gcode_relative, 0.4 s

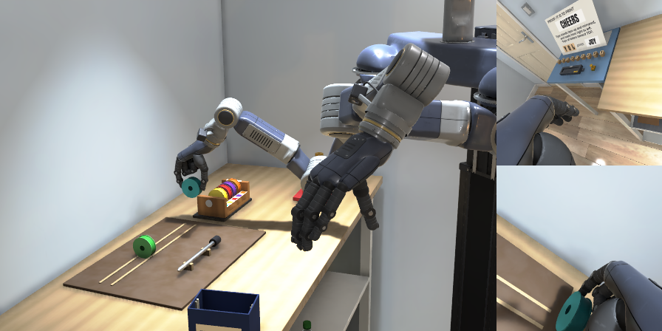R 457 -556 129, 1 0 -100, 68 -73 1, 33, tips 15 14 124, 15 78 125, 6 45 63, -10 42 56, -22 41 51. L 533 360 339, 0 0 -100, -100 0 0, 96, tips 15 12 123, 21 -106 124, 4 -106 125, -13 -107 122, -28 -104 102. Base. Camera 964 1092 682, -37 -89 -28, -92 39 -3

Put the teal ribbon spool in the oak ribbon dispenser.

T1 G91 G1 X-65.5 Y-51.2 Z-2.9 A0.0 B0.0 C0.0 S17.3
